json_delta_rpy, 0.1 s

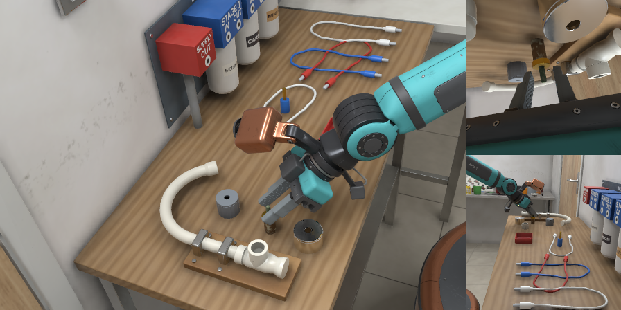R 488 396 60, 53 49 -69, -68 73 0, 32. Camera 104 885 755, 50 -55 -67, -80 -59 -11

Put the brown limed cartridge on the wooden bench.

{"arm": {"position": {"x": -0.1, "y": -0.5, "z": -0.5}, "grip": 0.41}}
